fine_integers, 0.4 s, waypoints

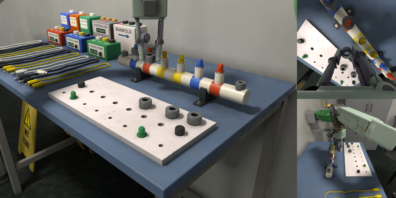R 724 -100 907, -1 0 -100, 75 -66 -1, 29. Base. Camera 252 -593 1099, 62 66 -43, 72 -69 -2
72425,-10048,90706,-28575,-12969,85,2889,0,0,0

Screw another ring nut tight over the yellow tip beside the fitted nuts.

76668,-10395,93640,-20989,-23323,-49,2191,-16,14,2
